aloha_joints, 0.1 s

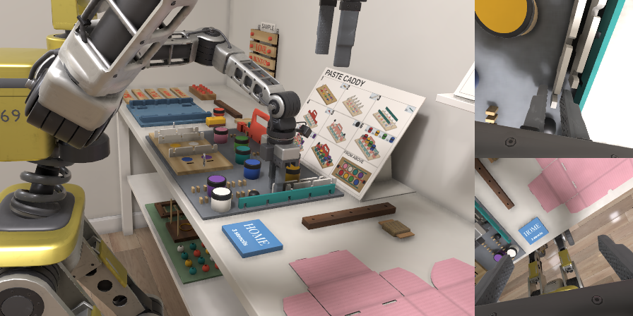R joints 147 33 -121 83 -46 102 -128, 420 -200 408, 0 0 -100, -19 -98 0, 110. L joints 93 27 -111 90 -87 70 74, 466 106 35, 0 0 -100, 19 -98 0, 18. Torso joints 380. Base. Camera 131 -798 487, 23 90 -37, 97 -23 6
[1.627, 0.464, -1.946, 1.579, -1.519, 1.219, 1.285, 0.16, 2.566, 0.583, -2.114, 1.442, -0.799, 1.775, -2.239, 1.00, 0.380, 0.000, 0.000, 0.000]

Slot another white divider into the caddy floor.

[1.628, 0.464, -1.945, 1.579, -1.517, 1.220, 1.284, 0.00, 2.566, 0.583, -2.114, 1.442, -0.799, 1.775, -2.239, 1.00, 0.380, 0.000, 0.000, 0.000]
